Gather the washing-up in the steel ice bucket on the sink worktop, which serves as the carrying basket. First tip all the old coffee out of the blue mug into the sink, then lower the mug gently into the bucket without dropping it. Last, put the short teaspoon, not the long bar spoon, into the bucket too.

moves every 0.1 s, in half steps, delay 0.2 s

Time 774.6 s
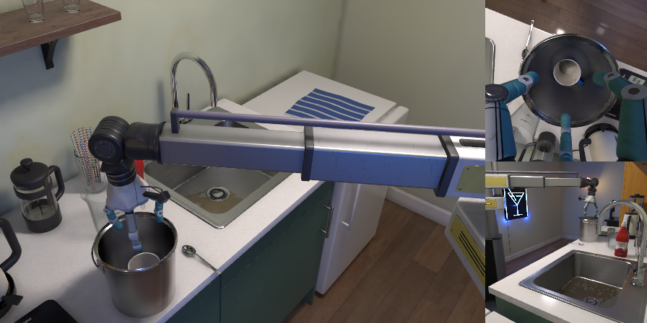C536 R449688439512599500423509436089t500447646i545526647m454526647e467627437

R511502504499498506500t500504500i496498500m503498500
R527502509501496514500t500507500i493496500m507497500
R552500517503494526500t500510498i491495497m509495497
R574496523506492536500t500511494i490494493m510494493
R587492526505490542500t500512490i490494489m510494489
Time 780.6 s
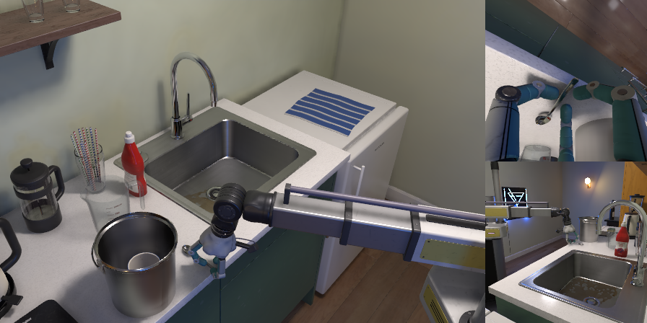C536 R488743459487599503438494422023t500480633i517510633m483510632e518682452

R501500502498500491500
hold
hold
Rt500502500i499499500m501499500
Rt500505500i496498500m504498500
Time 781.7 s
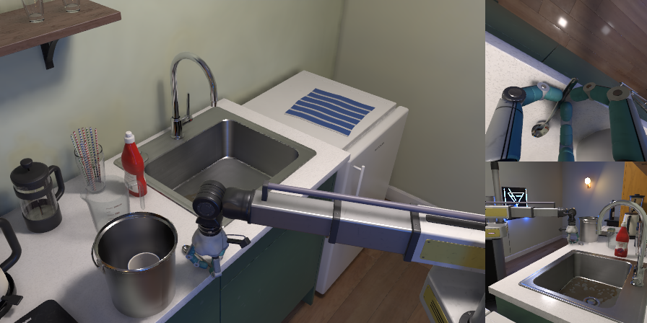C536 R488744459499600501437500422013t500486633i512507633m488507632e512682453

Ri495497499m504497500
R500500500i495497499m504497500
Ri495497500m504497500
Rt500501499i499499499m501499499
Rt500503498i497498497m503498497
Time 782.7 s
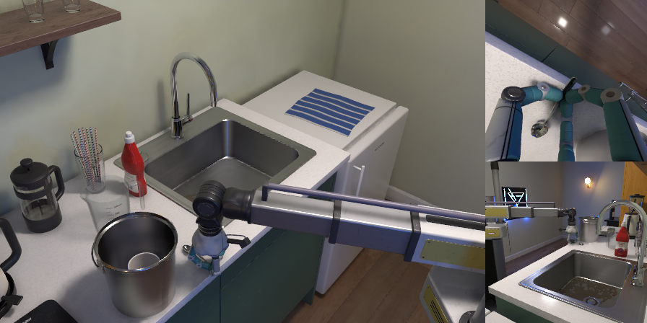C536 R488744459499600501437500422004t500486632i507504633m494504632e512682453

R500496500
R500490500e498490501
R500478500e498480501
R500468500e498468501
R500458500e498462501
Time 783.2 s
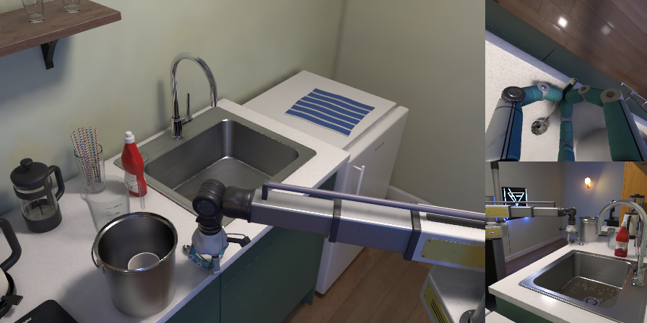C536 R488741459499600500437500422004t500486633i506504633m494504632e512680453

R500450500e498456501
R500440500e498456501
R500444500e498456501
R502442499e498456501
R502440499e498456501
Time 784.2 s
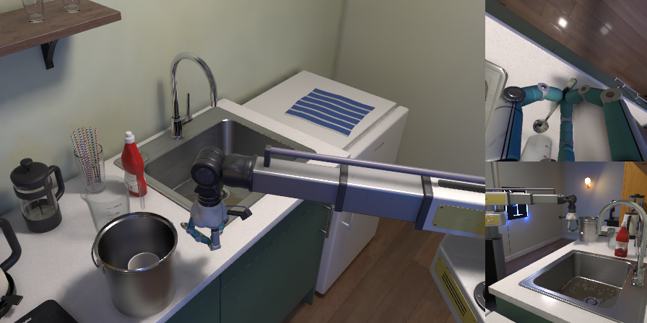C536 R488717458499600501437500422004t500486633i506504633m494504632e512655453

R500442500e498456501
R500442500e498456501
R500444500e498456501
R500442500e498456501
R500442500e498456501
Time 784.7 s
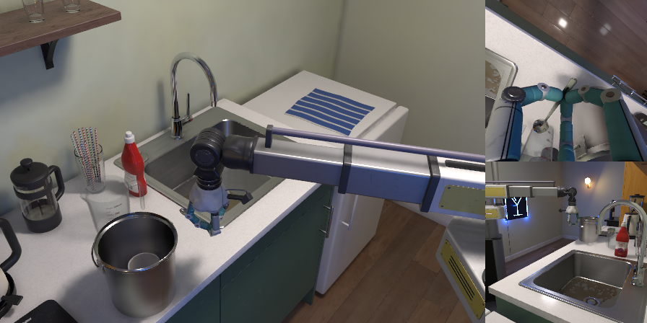C536 R488704459499600501437500422004t500486633i506504633m494504632e512643453

R502446499e498456501
R502454499e498456501
R500466500e498466501
R500482500e497482502
hold
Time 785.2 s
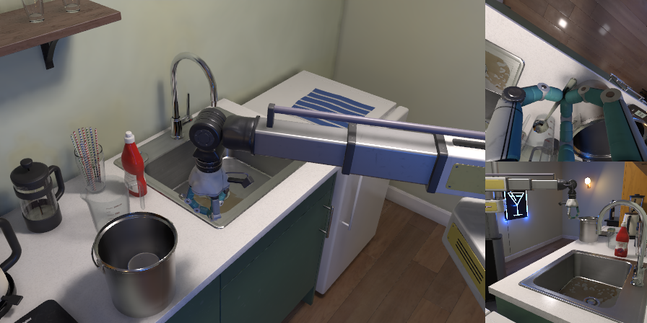C536 R488693458499600500437500422004t500486633i506504633m494504632e512633453

hold
hold
hold
R497500500495506504500
R492500496488512507500
R485496494480520513500
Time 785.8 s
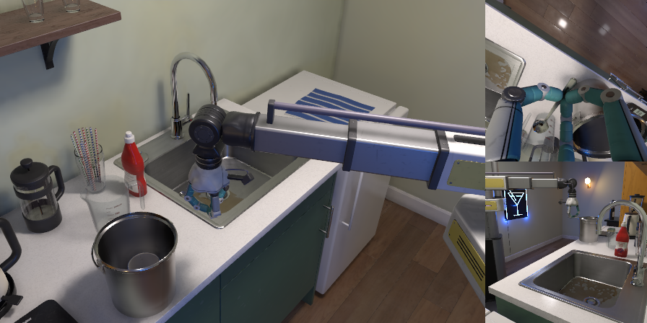C536 R487692458499600499436498423004t500486633i506504633m494504632e513631454

R477492490472526520500
R472486487469532522500
R468480485466536522500
R462472481463536521500
R458468479461538518500
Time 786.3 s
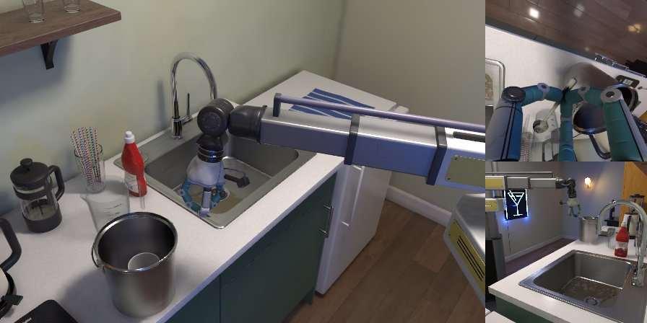C536 R480689455479595477421470446004t500486633i506504633m494504632e517631462

R453464476461538515500
R446460471459538512500
R436456467456538509500
R425456463455536505500
R415462457460532498500
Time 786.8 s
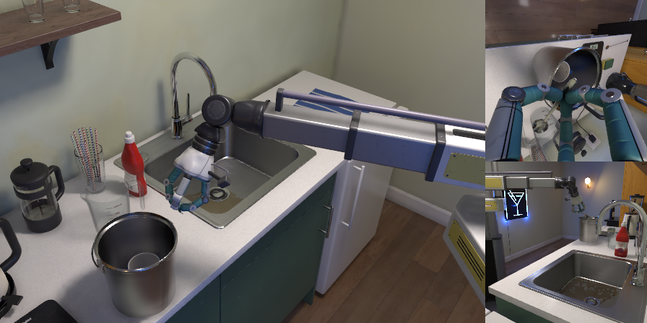C536 R465679447456578456415448493004t500486633i506504633m494504632e516631467

R409472452464528493500
R407484451472524487500
R414494456479518483500
R436496467486512488500
R459498481491506492500
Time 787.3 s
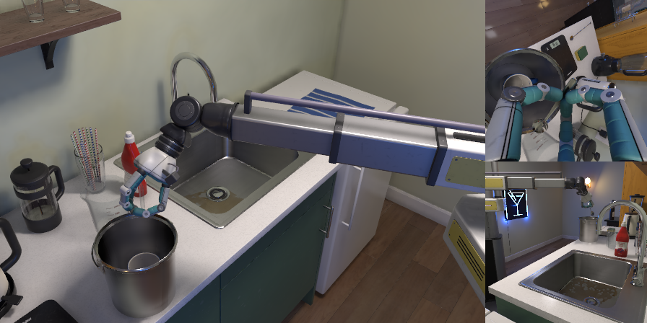C536 R441673434450568446413459529004t500486633i506504633m494504632e496631461

R483498491
R495498497500502500500
hold
R503498500500500500500
hold
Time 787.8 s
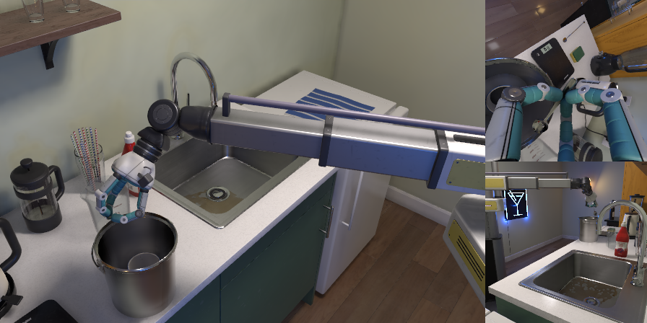C536 R436672431450567445413464534004t500486633i506504633m494504632e490631460

hold
R500506500
R500518500e499518498
R500530500e500530500
R500542500e499538498
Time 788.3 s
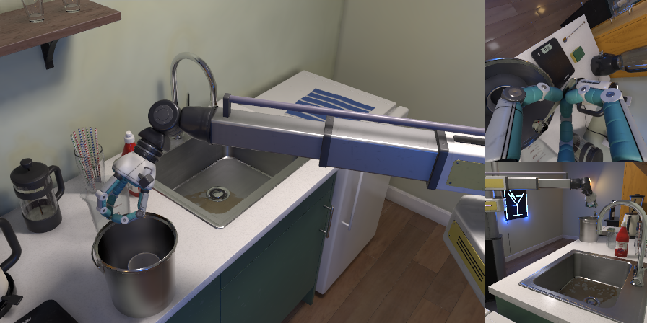C536 R436674431451567445413464534004t500486633i506504633m494504632e490633460

R500550500e498544497
R500556500e496544495
R501554502e498544497
R501554502e499544498
R501550502e499544498
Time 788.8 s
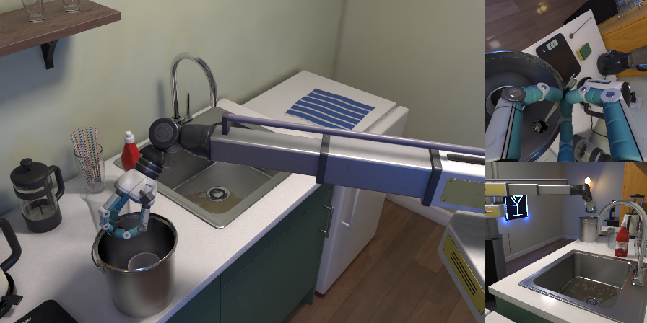C536 R436687431451569446413464533004t500486633i506504633m494504632e490644459

R500548500e500544500
R500550500e499544498
R500552500e499544498
R502552499e499544498
R502550499e500544500
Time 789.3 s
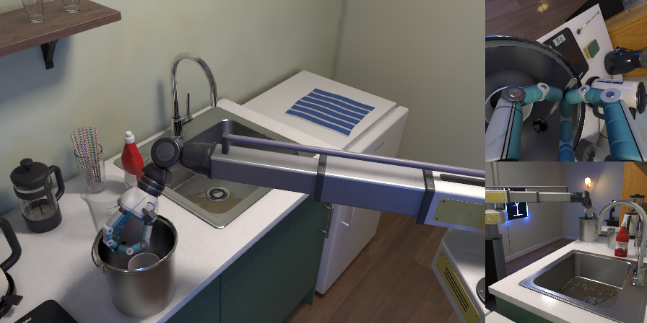C536 R436698431451569446413464533004t500486633i506504633m494504632e490654459

R501548502e500544500
R501550502e500544500
R500546500e500544500
R500536500e502542503
R500524500e502528503
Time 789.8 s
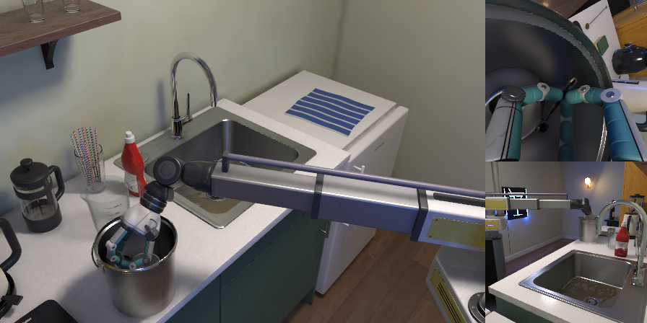C536 R436710431451569446413464533004t500486633i506504633m494504632e490667459

hold
hold
hold
hold
hold
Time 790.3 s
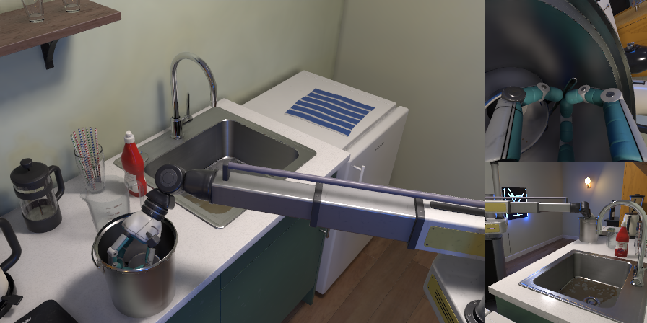C536 R436714431451567445413464534004t500486633i506504633m494504632e490673460

Ri498498497m502498498
Rt500500499i503501499m498501499
Rt500498500i508504500m493504500
Rt500497500i509504501m491505501
Rt500496500i509504501
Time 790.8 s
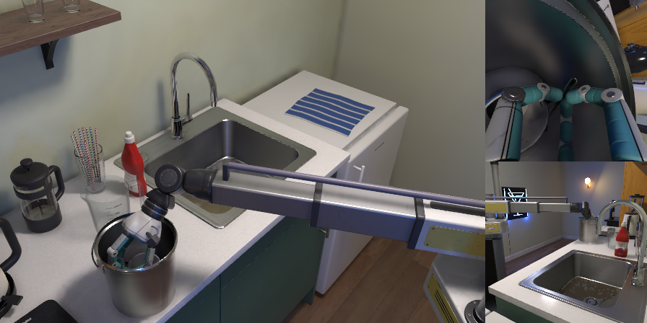C536 R436714431451567445413464534007t500485632i508505632m492505631e490673460

Rt500498500i504502501
hold
hold
hold
R500498500
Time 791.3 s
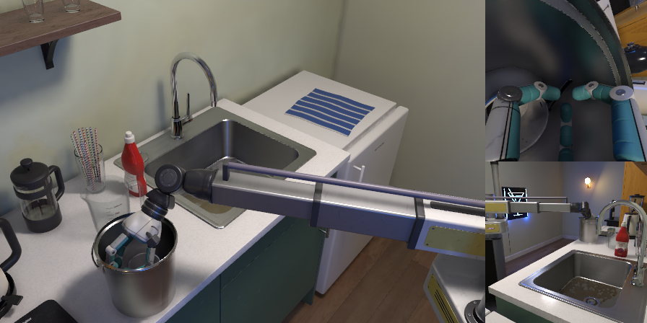C536 R436714431451567445413464534020t500482633i516509633m485509633e490673460

R500492500e500492500
R501480502e500478500
R501464502e500466500
R500454500e501458502
R500444500e504456502
R502442499e505456503
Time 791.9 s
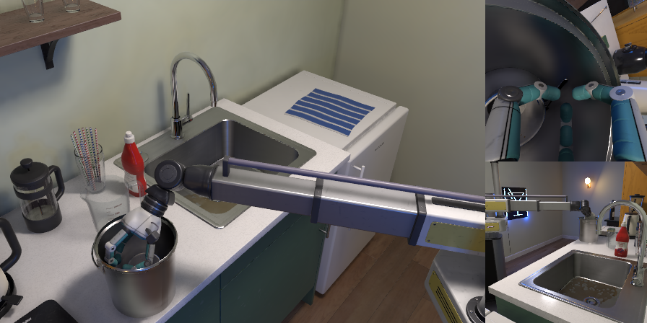C536 R436709431451567445413464534020t500482633i516509633m485509633e490666460

R502446499e504456502
R500450500e500456500
R500450500e500456500
R500448500e501456502
R500448500e500456500
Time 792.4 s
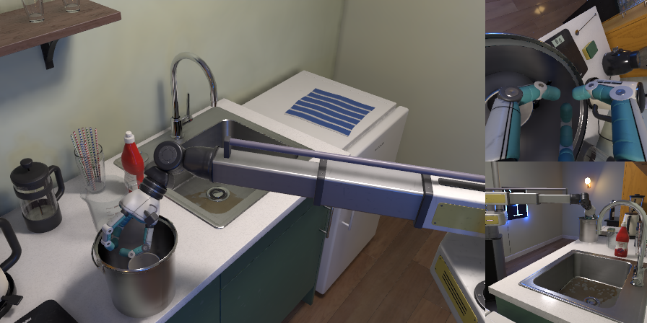C536 R436696431450566444414463534020t500482633i516509633m485509633e491654460

R500450500e500456500
R500452500e500456500
R500452500e500456500
R500458500e499456498
R502470499e498464497
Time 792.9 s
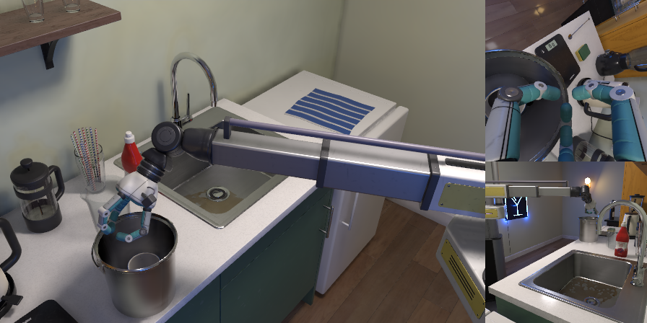C536 R436684431450566444414463534020t500482633i516509633m485509633e491644460

R502486499e499484498
hold
hold
hold
hold
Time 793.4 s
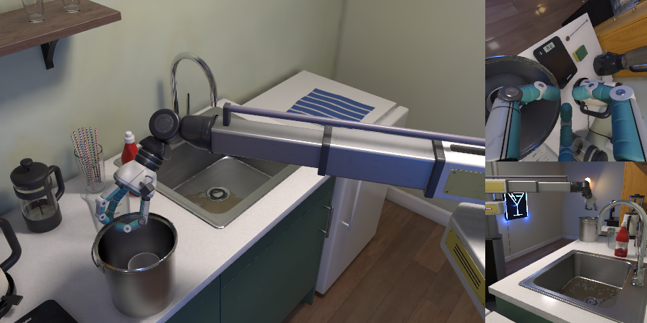C536 R436678431451567445413464534020t500482633i516509633m485509633e490637460

R517500505t500497500i502501500m498501500
R536500510t500494500i505503500m495503500
R565498515t500491501i508505500m492504500
R589498519500498500500t500489501i510506500m490505500
R603500523t500489503i510506503m489506503
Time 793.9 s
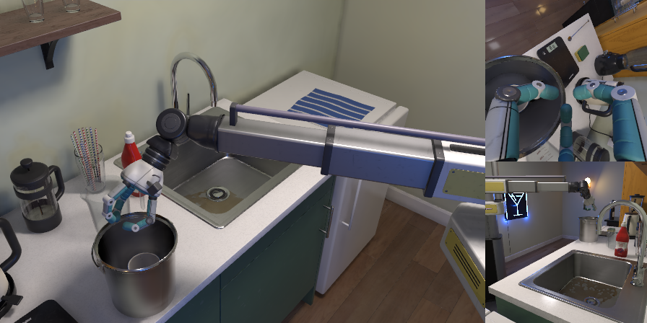C536 R443678433450567445413464534029t500477633i520511633m481511633e498637461

R608500527t500489506i510506506m489506506
R609500526t500489509i509505509m489506510
R609500526t500489511i507504510m491506511
R605500524i508504508m493504508
R596500521t500495504i505503505
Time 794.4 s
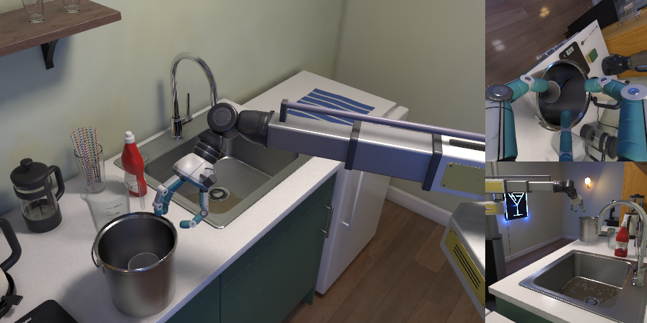C536 R472678440451567445413464533064t500459643i534520642m465520642e526637466

R571500515t500498501
R544500511500502500500
R521500507
hold
hold
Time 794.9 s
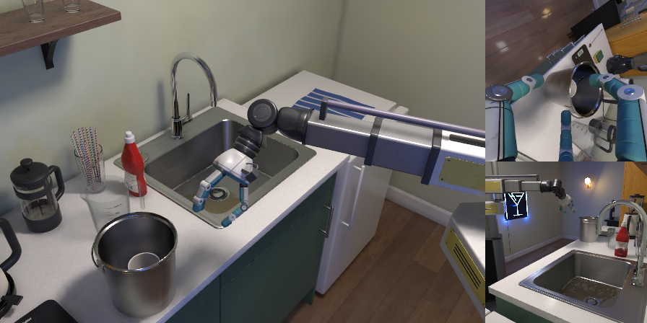C536 R489678444450567445413463534074t500455647i539523647m461522646e543637469

hold
hold
hold
hold
hold
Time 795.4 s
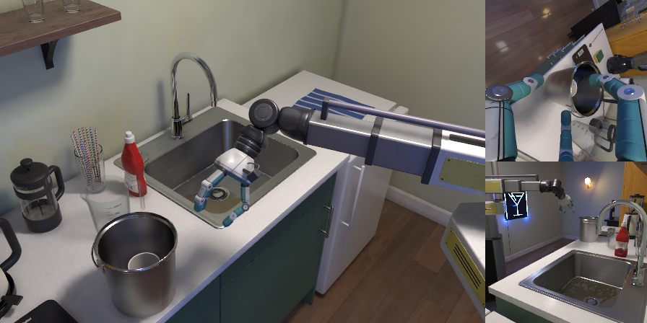C536 R489678444450567445413463534074t500455647i539523647m461522646e543637469

hold
hold
hold
hold
hold
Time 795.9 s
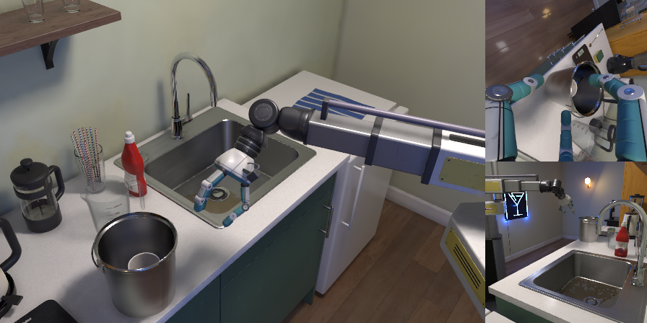C536 R489678444450567445413463534074t500455647i539523647m461522646e543637469

done
